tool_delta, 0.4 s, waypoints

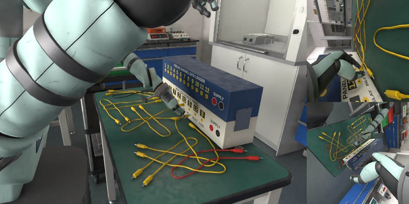R 117 6 503, 54 80 -26, -24 44 87, 8, tips 13 24 105, 13 54 105, 6 37 63. L 114 404 805, 62 76 18, -33 5 94, 2, tips 13 -30 104, 14 -51 106, 6 -38 53. Base. Camera 458, 0 39 92, 100 1 0

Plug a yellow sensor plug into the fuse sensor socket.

R500500500500500500499t500500500i500500500m500501499 L488500509506501506498t500494499i501507498m500500500 B500500500
